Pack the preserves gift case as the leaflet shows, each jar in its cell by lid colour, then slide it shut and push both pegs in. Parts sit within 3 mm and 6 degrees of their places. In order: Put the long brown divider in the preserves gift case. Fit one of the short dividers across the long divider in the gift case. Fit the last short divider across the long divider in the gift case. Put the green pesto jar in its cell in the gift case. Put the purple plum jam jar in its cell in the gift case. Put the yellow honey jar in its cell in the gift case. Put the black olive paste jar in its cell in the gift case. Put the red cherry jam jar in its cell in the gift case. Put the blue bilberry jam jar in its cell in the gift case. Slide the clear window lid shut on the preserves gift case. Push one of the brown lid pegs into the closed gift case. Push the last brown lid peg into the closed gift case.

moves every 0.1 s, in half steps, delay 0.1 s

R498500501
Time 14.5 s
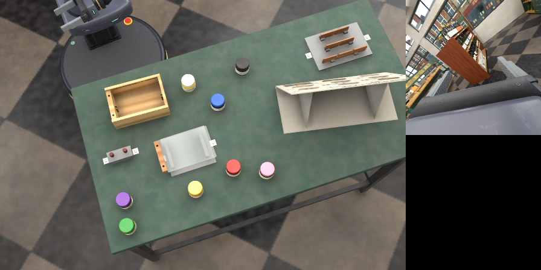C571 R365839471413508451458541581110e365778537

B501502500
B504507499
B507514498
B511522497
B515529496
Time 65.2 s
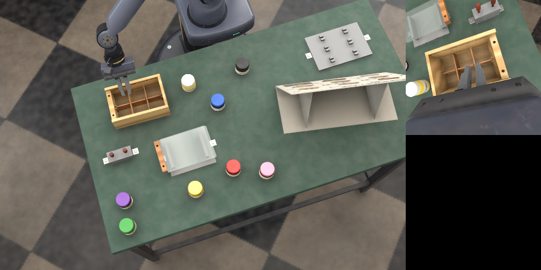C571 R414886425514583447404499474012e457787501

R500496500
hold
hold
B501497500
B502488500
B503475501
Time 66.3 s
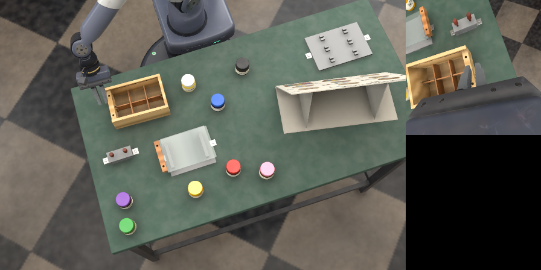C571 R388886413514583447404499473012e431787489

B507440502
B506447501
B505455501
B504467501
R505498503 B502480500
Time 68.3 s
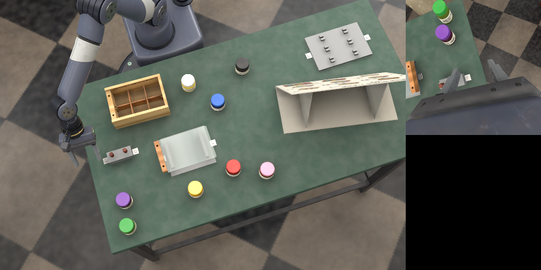C571 R389887355515584447404499471068e411797453

R560502409
R561502408498500499500
R561504408
R563506407
R564506409498498499500
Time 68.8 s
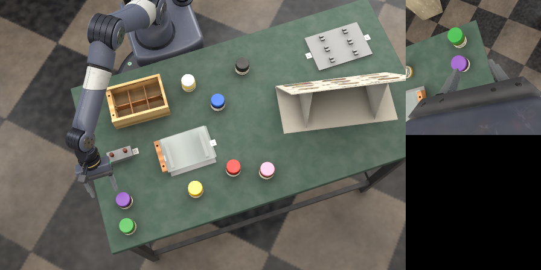C571 R405888329516583447404499471068e416810437

R563508414
R558510419
R547510439
R532506460498500499500
R515500481
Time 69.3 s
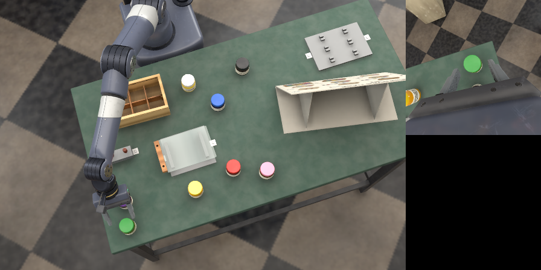C571 R418891310517583447405500470068e422827423

hold
R499498502498500501500
hold
hold
R501498502
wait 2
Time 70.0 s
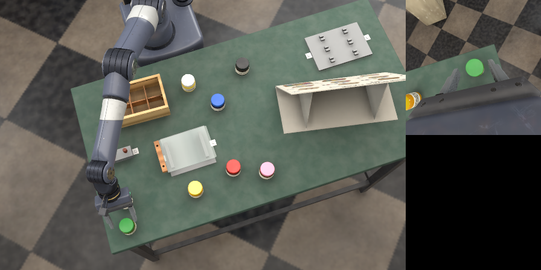C571 R419891309517582446405500470068e422827423

R499496502
hold
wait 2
R501516504
R502534506
R501540504
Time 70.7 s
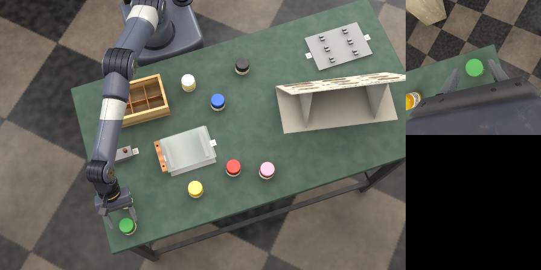C571 R419893309517582446405500470068e422828423

R501534502
R501522502
R499512502
hold
hold
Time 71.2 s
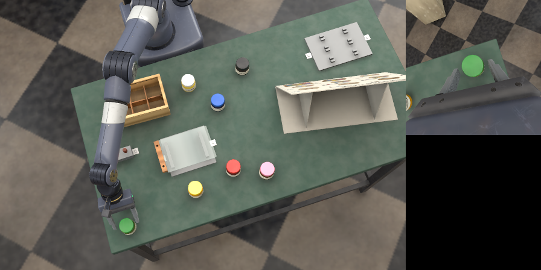C571 R419900309517582446405500470068e422830422

R501498502500500500469
hold
hold
hold
hold
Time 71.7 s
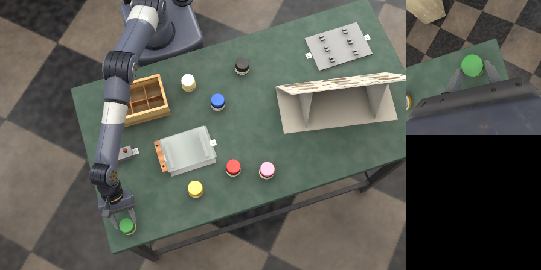C571 R419900309517582446405500470048e422830422

hold
R501496502
R501482502
R501466502
R499460502
R499464502
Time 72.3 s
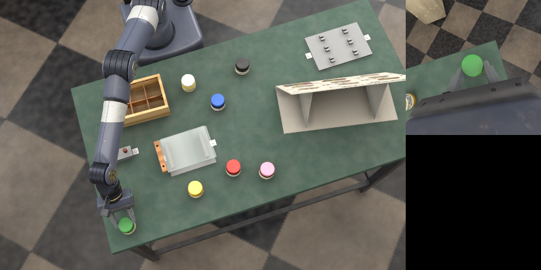C571 R419895309517582446405500470047e422828423

R501476502
hold
hold
hold
R516496518499498496500
R534492540499494490500
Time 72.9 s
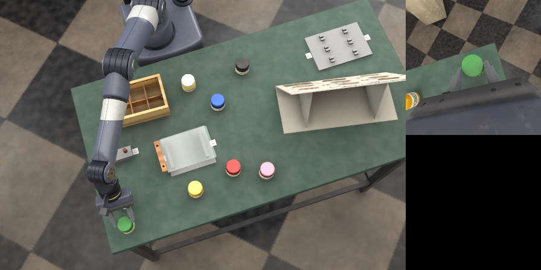C571 R419893310517582446405500470047e422826424

R549484563498494484500
R553480579497496480500
R543478588492502477500
R530476591488508479500
R513476592484516482500
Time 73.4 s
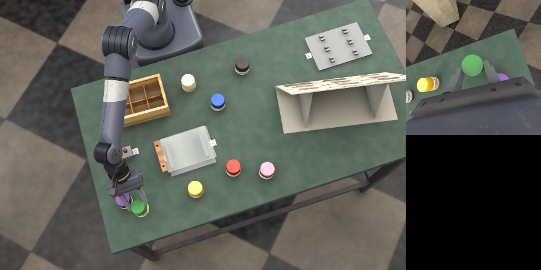C571 R432889328531575441406514468047e425805439

R502476589484524486500
R487478587485530492500
R478478585487532497500
R469480583490534503500
R464480585494536508500
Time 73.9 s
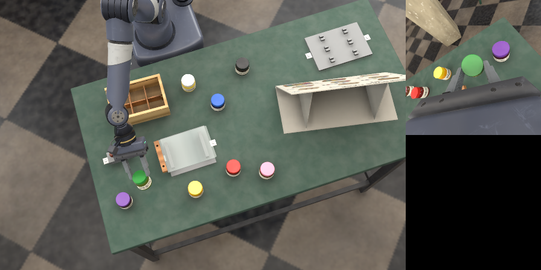C571 R430883351519563425402518490047e428789460

R458482587499536511500
R456482587503534512500
R455482592507534510500
R455484600509534510500
R460488609515534508500
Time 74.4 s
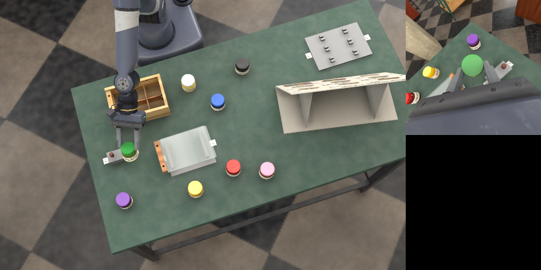C571 R419878376488564424403508522047e432780482

R467492613522530504500
R480498607525526499500
R492504604527522494500
R501508579523516492500
R505506548517508493500
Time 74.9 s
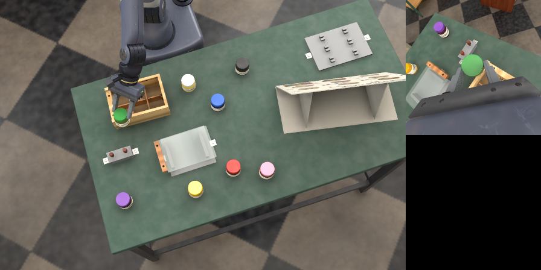C571 R414878406472579445412501547047e434778504

R504502522509504495500
hold
R499498498
hold
hold
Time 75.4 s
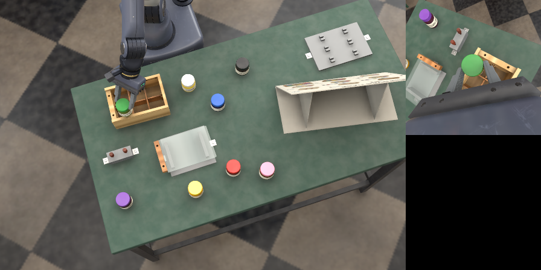C571 R415879410473583451413501549047e434778505

hold
hold
R497500497
hold
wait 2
R489506511
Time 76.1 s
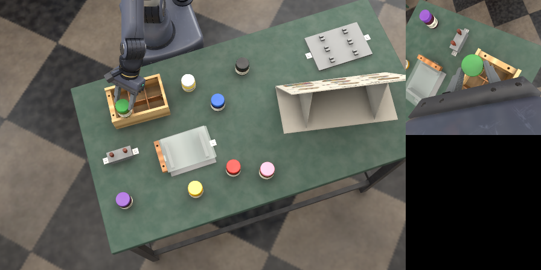C571 R415879410473583451413501549047e434778505

R477516521
R480530516
R493540504499500502500
R498548501
R500548500
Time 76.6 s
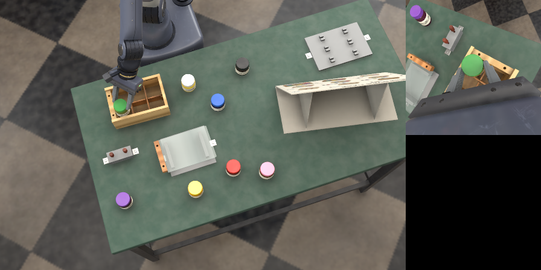C571 R411888413472582450413500549047e434778499

R500544500
R500540500
R501532502
R501522502
R500510500
